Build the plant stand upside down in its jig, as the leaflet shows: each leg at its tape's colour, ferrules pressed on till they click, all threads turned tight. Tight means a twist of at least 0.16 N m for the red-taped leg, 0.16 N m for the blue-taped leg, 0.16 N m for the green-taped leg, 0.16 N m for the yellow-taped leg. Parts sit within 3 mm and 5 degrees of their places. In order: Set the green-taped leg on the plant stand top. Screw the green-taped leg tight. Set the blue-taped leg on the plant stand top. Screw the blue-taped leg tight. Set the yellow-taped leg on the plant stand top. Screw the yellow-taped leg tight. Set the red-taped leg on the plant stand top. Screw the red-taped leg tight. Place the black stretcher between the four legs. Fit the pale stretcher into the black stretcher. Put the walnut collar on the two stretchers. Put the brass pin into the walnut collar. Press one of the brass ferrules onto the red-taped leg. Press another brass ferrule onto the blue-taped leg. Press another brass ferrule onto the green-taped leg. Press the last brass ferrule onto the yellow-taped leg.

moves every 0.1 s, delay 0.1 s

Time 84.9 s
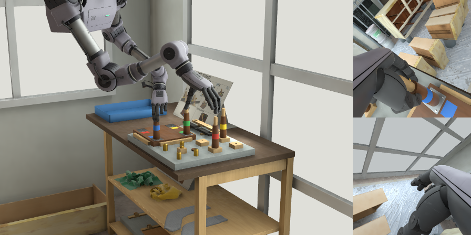C516 R523623717500600500594500465096t515488623i526605624m505606625r484606622l460602603e436604762 L474680888500600501501499600020t515471624i522435625m505436624r488458556l472460551e421581933

L500500499501557502500
L500500499501556502500
L500500499501557501500
L500500499501553501500
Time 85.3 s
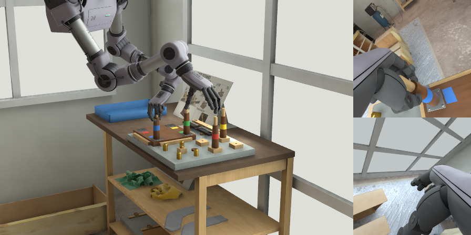C516 R523622716500600500594500465096t515488623i526605624m505606625r484606622l460602603e436604762 L475680888501600500581499558020t515471624i522435625m505436624r488458556l472460551e427597918

L500499499501533502500
L500499499502513502500
hold
hold
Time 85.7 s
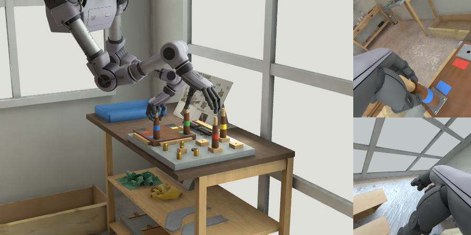C516 R523622716500600500594500465096t515488623i526605624m505606625r484606622l460602603e436604762 L475680888500600500599500512020t515471624i522435625m505436624r488458556l472460551e426606902

L499500499500499500500t501483495i499508497m500506498
L499500499500495500500t500494498i500503499m500502499
L499500500500485500500t500501500i500499500m500499500
L499500500500473500500
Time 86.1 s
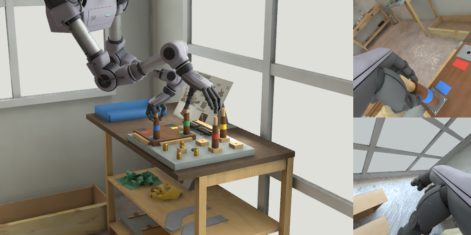C516 R523622716500600500594500465096t515488623i526605624m505606625r484606622l460602603e436604762 L475680888500600500599500514021t515471624i522435625m505436625r488458556l472460551e426606902

L500500500500458500500i500499500m500499500
L500500500499447500500t501500500i500499500m500499500
L499499501499443500500t501502500i500497500m500497500
L499499501499441499500t501505500i500495500m500495500r500501503l500501502
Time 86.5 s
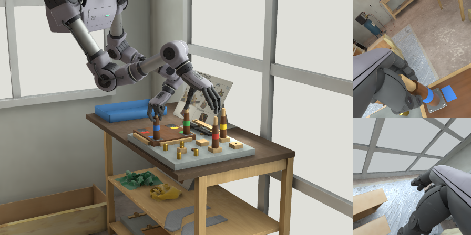C516 R523622716500600500594500465096t515488623i526605624m505606625r484606622l460602603e436604762 L475680888500600501576500565025t515474624i522433625m505435624r488458556l472460551e427596918

L499500500499441499500t500505500i500497500m500495501r500502506l501502505
L499500501499442499500t500502500i500498500r500502506l501502506
L500500500500443499500r500501506l500502505
L500500500500444499500r500500504l500501504
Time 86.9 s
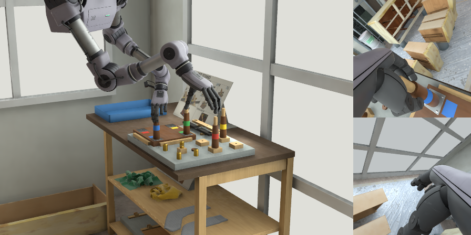C516 R523622716500600500594500465096t515488623i526605624m505606625r484606622l460602603e436604762 L474680888499600501512499599034t516478624i523429625m505430625r489459560l473461554e420580933

L500499499499449499500r500500503
L499499500499454498500t499500500
L500499500500458498500
L499500499501461499500
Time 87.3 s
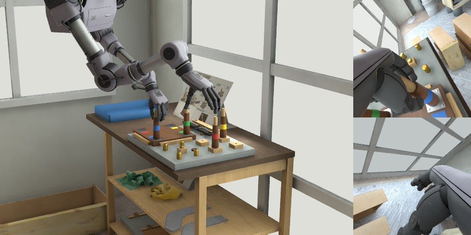C516 R523622716500600500594500465096t515488623i526605624m505606625r484606622l460602603e436604762 L475680888499600500433499574034t515478624i523429625m505429625r489460565l473463559e402579928

L500500499501463499500
L500501499501463498500
L500501499501462499500
L500501499501461499500
